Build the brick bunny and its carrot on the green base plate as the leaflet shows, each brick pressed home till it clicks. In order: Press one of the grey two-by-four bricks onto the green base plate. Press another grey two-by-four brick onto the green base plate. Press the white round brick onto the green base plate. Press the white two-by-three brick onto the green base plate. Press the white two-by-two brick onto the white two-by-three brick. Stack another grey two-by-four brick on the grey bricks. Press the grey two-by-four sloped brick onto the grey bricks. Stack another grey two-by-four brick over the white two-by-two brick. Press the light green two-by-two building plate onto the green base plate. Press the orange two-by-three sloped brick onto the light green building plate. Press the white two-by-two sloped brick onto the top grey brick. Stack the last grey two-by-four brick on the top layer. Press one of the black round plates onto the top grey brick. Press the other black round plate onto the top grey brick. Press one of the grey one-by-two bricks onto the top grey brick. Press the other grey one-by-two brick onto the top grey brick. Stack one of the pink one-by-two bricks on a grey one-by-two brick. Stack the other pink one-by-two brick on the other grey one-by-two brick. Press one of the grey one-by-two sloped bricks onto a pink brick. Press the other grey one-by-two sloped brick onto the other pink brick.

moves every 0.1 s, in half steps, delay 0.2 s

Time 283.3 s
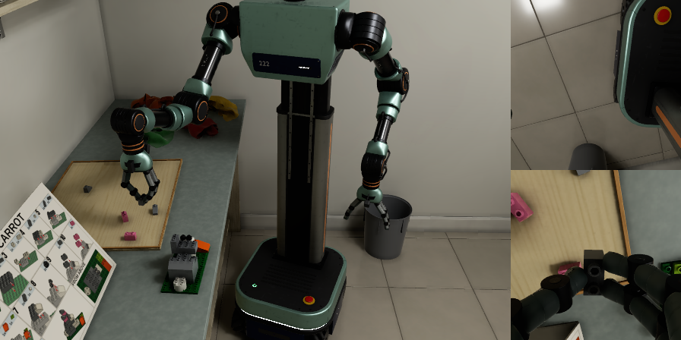C529 R414689552504600500599496484010t500485645i512513646m488510646e444650622 L596763622500600500408500538126t500575645i512426647m488426647e619647672

R499498503
R497500504
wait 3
B502504502
B507515509
B514529517
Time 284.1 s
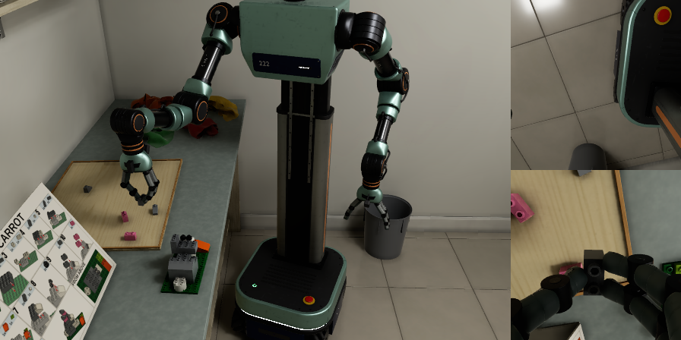C529 R414689552504600500599496483010t500485645i512513646m488510646e444650622 L596763622500600500408500538126t500575645i512426647m488426647e619648672

B519538522
B519539522
B515532518
B508518511
R490496516499500498500
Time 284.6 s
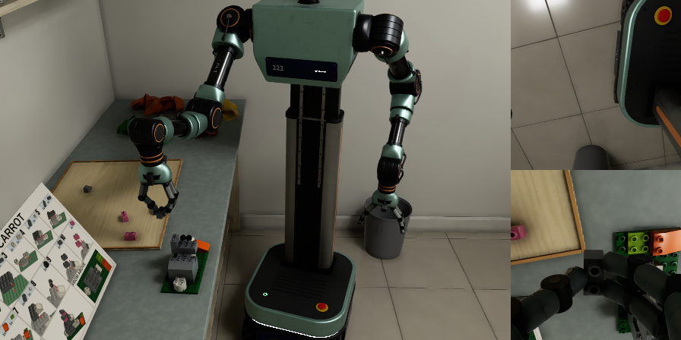C529 R436689529503600500599497490010t500485645i512513646m488510646e461650601 L613763611500600501405500532126t500575645i512426647m488426647e632648663

hold
hold
hold
R511498491
hold
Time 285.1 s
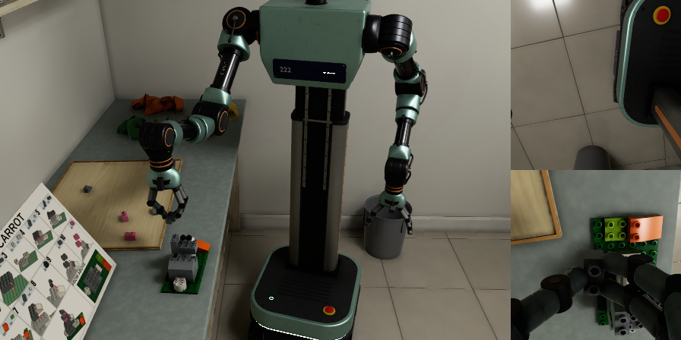C529 R437689528504600500600496491010t500485645i512513646m488510646e462650600 L614762612500600500405500531126t500575645i512426647m488426647e633648664

hold
hold
hold
R504498498
R520498480
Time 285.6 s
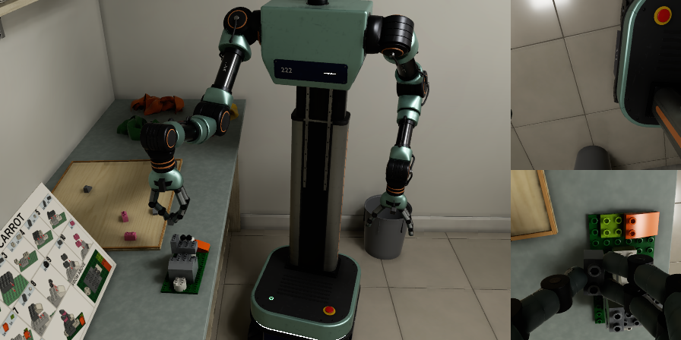C529 R438689527504600500600496491010t500485645i512513646m488510646e462650599 L614763611500600500405500531126t500575645i512426647m488426647e633647663

R538496461
R554494443
R562492433
R553494446497500499500
R538494463
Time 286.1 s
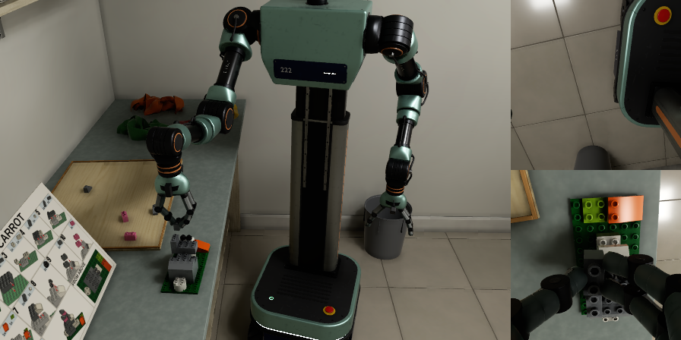C529 R447689517504600501600496491010t500485645i512513646m488510646e469642590 L614763611500600500405500531126t500575645i512426647m488426647e633648663

R517496484
R505496496
hold
hold
R501506502499492498500
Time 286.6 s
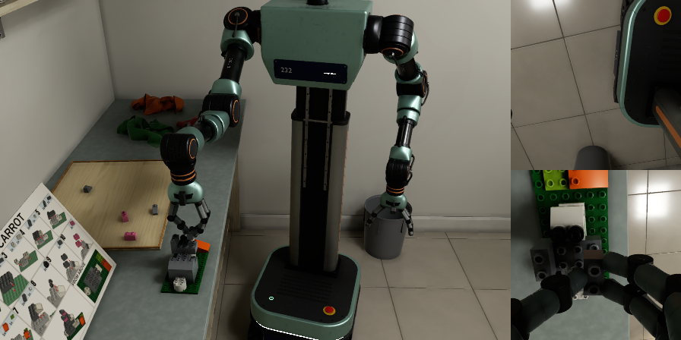C529 R454688509504600500600495491010t500485645i512513646m488510646e471638586 L614763611500600500405500531126t500575645i512426647m488426647e633647664

R503512501497486499500
R503516501497488499500
R502518504
R500518504500498500500
R499514503m500480490
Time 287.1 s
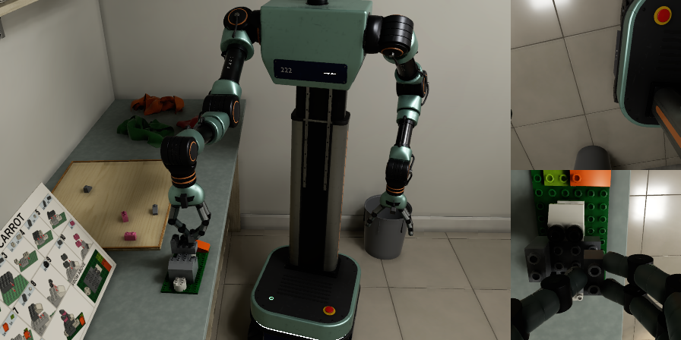C529 R454691509506600499600494499010t500485645i512513646m488510646e471639587 L614763611500600500405500531126t500575645i512426647m488426647e633647664

R500506500
hold
R501498502
hold
hold
hold
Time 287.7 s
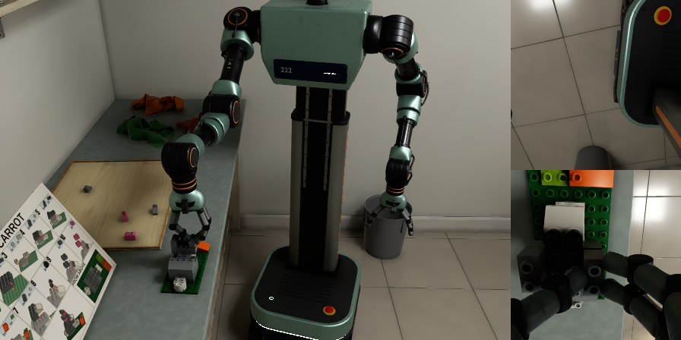C529 R454694509505600499600495500010t500485645i512513646m488510646e471639587 L614763611500600500405500531126t500575645i512426647m488426647e633647663

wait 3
R501504502
R501508502499498498500
R502510504
R502512504500500500500
R501510502
hold
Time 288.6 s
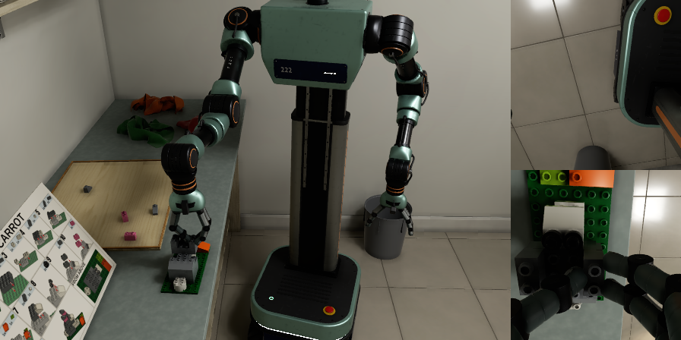C529 R454695509506600498600494500010t500485644i512513646m488510646e471639587 L614763611500600500405500531126t500575645i512426647m488426647e633647663

R501506502
R501502502
R501500502
hold
hold
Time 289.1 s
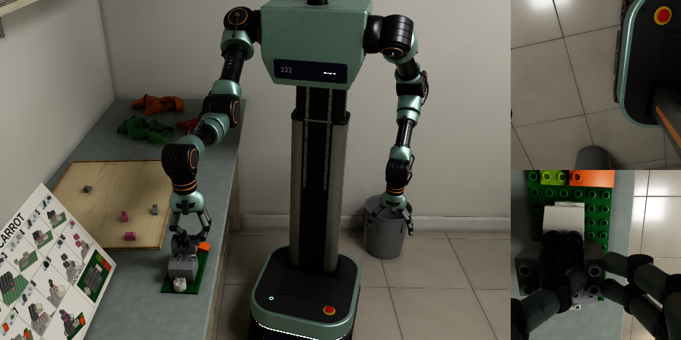C529 R454695509506600499600494500010t500485644i512513646m488510646e471639587 L614763611500600500405500531126t500575645i512426647m488426647e633648663

R501500502t500512495i500491497m500489495
Rt500501500i500499500m500499500
Rt500499500i500501500m500501500
Rt500498500i500503500m500503500
Rt500497500i500504500m500504500
Rt500492500i500509500m500511500
Rt500491500
hold
Rt500498500
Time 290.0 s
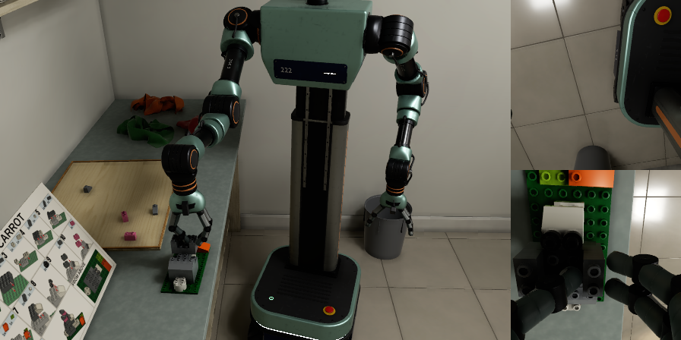C529 R454695509506600499600494500023t500478645i512519646m488518646e471639587 L614763611500600500405500531126t500575645i512426647m488426647e633648663

Rt500501500
R499484503
R499462503
R489448509500510500500
R470448520500526500500
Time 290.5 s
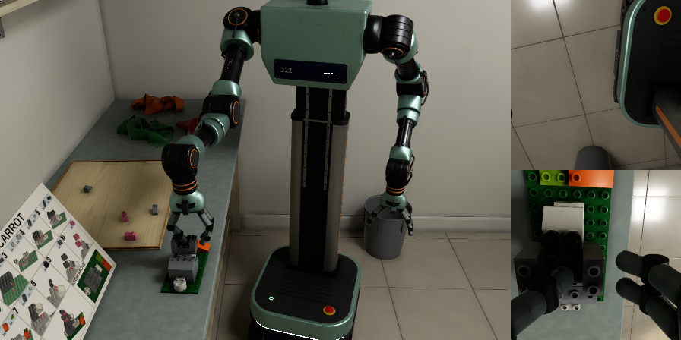C529 R454693509506600499600494500032t500475645i512523646m488523647e471639587 L614763611500600500405500531126t500575645i512426647m488426647e633647664

R447470534501546502500
R430504544503560501500
R423528549502566499500
R422534550502568499500
R420534551503570501500
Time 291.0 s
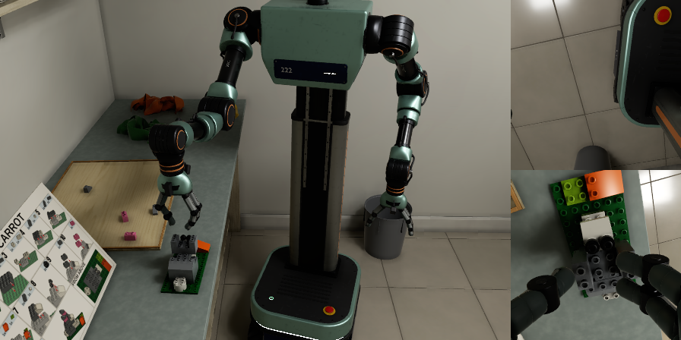C529 R442687517504600498593495463031t500475645i512523646m488523647e463645594 L614763611500600500405500531126t500575645i512426647m488426647e633647663

R421530548501570502500
R423530548500568500500
R423532549500568500500
R423532549500568500500
R426528546498564501500
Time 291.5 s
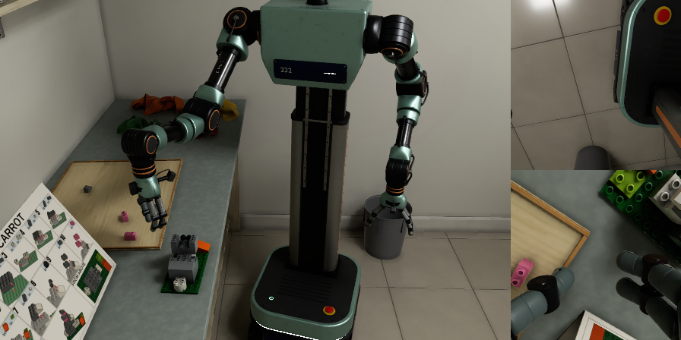C529 R420696531502600496550496413031t500475645i512523646m488523647e451649606 L614763611500600500405500531126t500575645i512426647m488426647e633647663

R437524541498556501500
R458516528500540500500
R477510517500522500500
R492502508500508500500
hold
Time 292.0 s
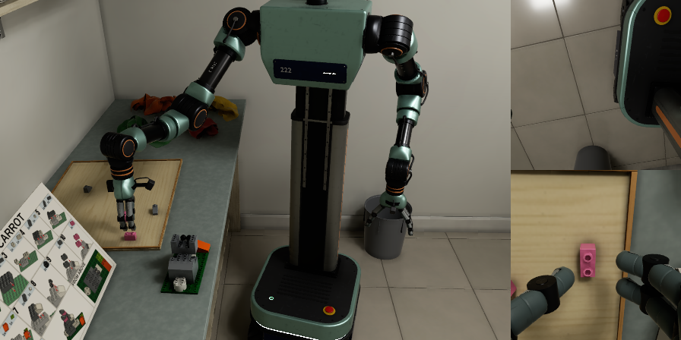C529 R404703541500600496502496400031t500475645i512523646m488523647e443649613 L614763611500600500405500531126t500575645i512426647m488426647e633648663

hold
hold
hold
R501518502
R501540502
R501546502
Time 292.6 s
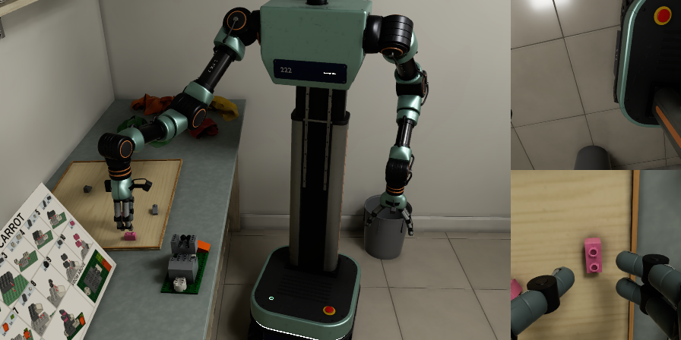C529 R403705541500600496501496400031t500475645i512523646m488523647e443649613 L614763611500600500405500531126t500575645i512426647m488426647e633648663

R500536500
R501520502498500501500
hold
hold
hold
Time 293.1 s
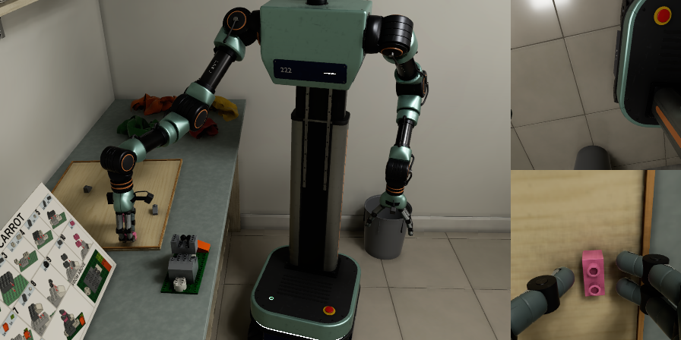C529 R403714541500600495501495400031t500475645i512523646m488523647e444650612 L614763611500600500405500531126t500575645i512426647m488426647e633648663

Rt500503500i500496500m500496500
Rt500504500m500495500
Ri500495500
Rt500504500i500495500m500495500
Rt500504500i500495500m500495500
Ri500495500m500495500
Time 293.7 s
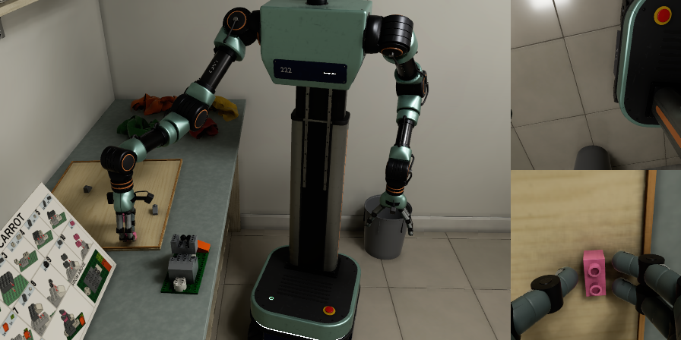C529 R403714541500600495501495400024t500478645i512519646m488519647e444650612 L614763611500600500405500531126t500575645i512426647m488426647e633648663

Rt500504500i500495500m500495500
Rt500504500i500495500m500495500
Ri500495500m500495500
Rt500503499i500497499m500497499
Rt500513494i500490495m500490495
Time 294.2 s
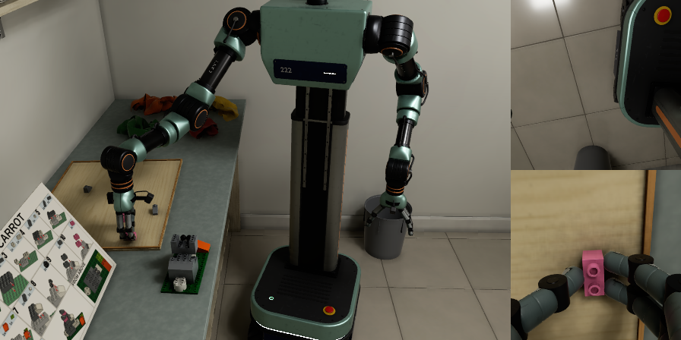C529 R403714541500600495501495400012t500483645i512512647m488512647e444650612 L614763611500600500405500531126t500575645i512426647m488426647e633648663

Rt500523489i500483492m500483492
R501494502t500525487i500481491m500481491
R503472501500498500500m500481491
R511448495500492500500i500481491
R540440476501468502500
R573444457503442501500
R590446447503428501500
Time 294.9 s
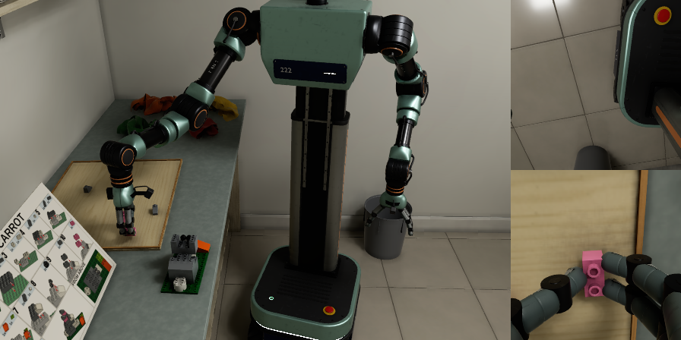C529 R405707540500600495506495400010t500485644i512512646m488511646e445650611 L614763611500600500405500531126t500575645i512426647m488426647e633648663

R592448446503426501500
R592450446502426499500
R592448446499424498500
R590450447499424498500
R590450447500426500500
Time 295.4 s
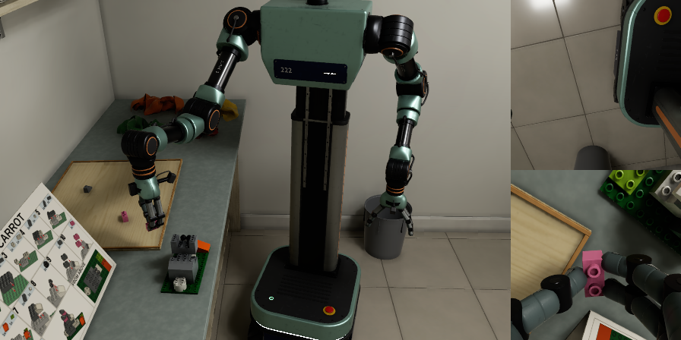C529 R429693525502600498568497427010t500485644i512512646m488511646e459647598 L614763611500600500405500531126t500575645i512426647m488426647e633648663

R589452449500428500500
R580460453499434498500
R556488468499454498500
R525516487500478500500
R509518496499490498500
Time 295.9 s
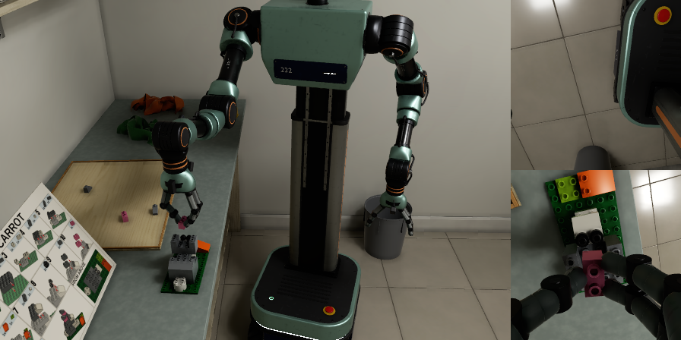C529 R451681511504600499598496481010t500485644i512512646m488511646e470638587 L614763611500600500405500531126t500575645i512426647m488426647e633647663

hold
hold
hold
R502508504499500498500
R502518504498500496500
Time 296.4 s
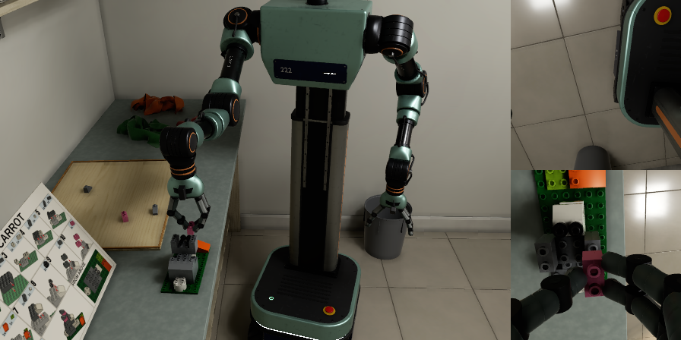C529 R454684509505600500600495491010t500485644i512512646m488511646e471637585 L614763611500600500405500531126t500575645i512426647m488426647e633647664

R500518504
R497516503
R499514503
R501510502
R501506502
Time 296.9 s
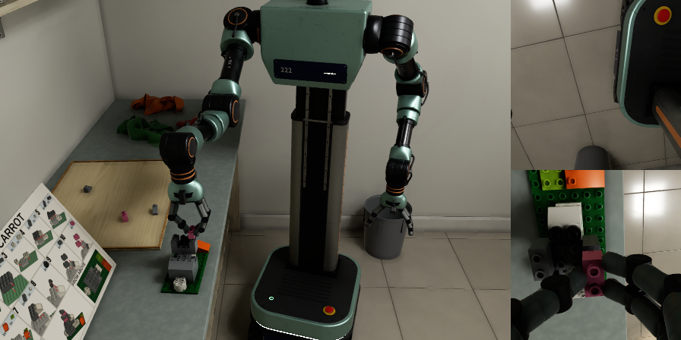C529 R454688509506600499599494491010t500485644i512512646m488511646e471638586 L614763611500600500405500531126t500575645i512426647m488426647e633647664

hold
hold
R501504502499500498500
R501508502
R499510503499500498500
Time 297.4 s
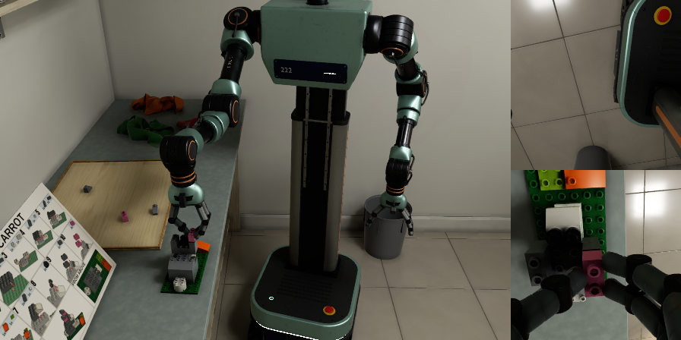C529 R454690509506600499599494491009t500485644i512512646m488511646e471638586 L614763611500600500405500531126t500575645i512426647m488426647e633647663

R499510503
R501508502
hold
R501506502
R501502502
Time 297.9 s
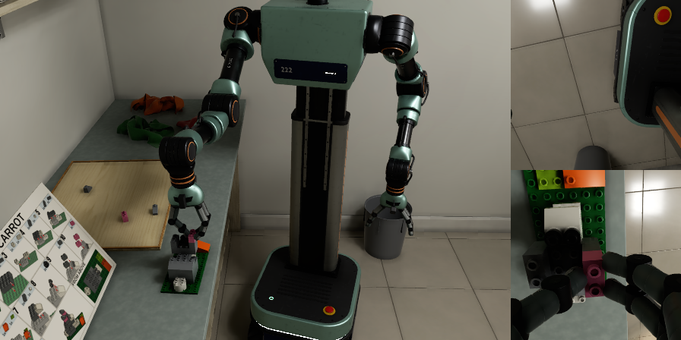C529 R454691509507600498599493491009t500485644i512512646m488512646e471638586 L615763611500600500405500531126t500575645i512426647m488426647e633648663

hold
R501500502
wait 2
Rt500512495i500490496m500489496
Rt500499500i500499500m500499500
Rt500499500i500501500m500501500
Rt500498500i500503500m500503500
Rt500497500i500504500m500504500
Rt500492500i500510500m500510500
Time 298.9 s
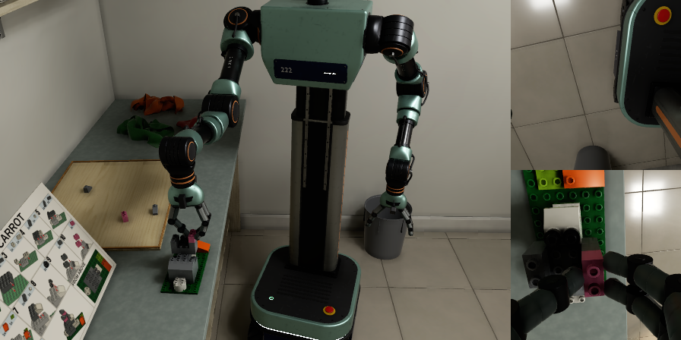C529 R454691509507600498599493491014t500483645i512513646m488513647e471638587 L614763611500600500405500531126t500575645i512426647m488426647e633648663

Rt500492501
Rt500496501
hold
hold
R499484503
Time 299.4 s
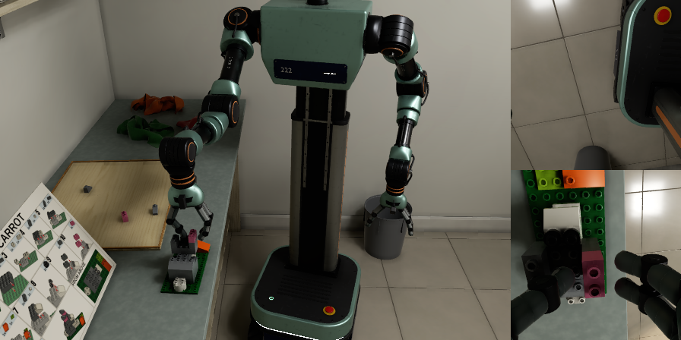C529 R454691509507600499599493491031t500475645i512523646m488523647e471639587 L614763611500600500405500531126t500575645i512426647m488426647e633647664

R497458503
R480456520500496500500
R450482546500488500500
R429508567500484500500
R423520572501484502500
